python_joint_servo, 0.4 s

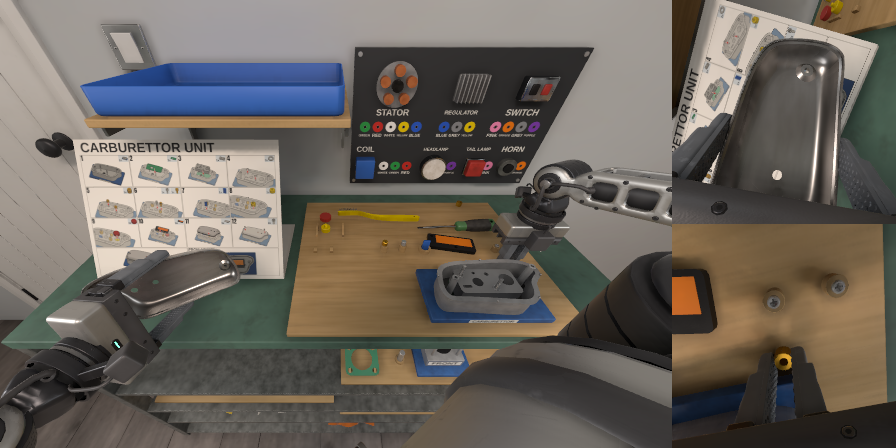R joints 87 115 -104 103 -92 74 22, 209 -573 33, 0 0 -100, -55 -84 0, 14. L joints 94 48 -128 129 -37 -42 -141, 446 45 136, 71 -68 -20, -25 3 -97, 89. Torso joints 408. Base. Head -33 40. Camera 111 -46 451, 64 -42 -64, -54 -84 0
right.servo_j([1.522, 2.006, -1.811, 1.805, -1.613, 1.292, 0.379])
right.gripper.move(0.014)
left.servo_j([1.635, 0.839, -2.237, 2.249, -0.639, -0.741, -2.467])
left.gripper.move(0.089)
torso.move(0.408)
base.move(0.000, 0.000, 0.000)
head.move(-0.575, 0.698)

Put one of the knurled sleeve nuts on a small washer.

right.servo_j([1.521, 2.031, -1.744, 1.823, -1.595, 1.346, 0.286])
right.gripper.move(0.009)
left.servo_j([1.634, 0.840, -2.236, 2.250, -0.641, -0.742, -2.467])
left.gripper.move(0.079)
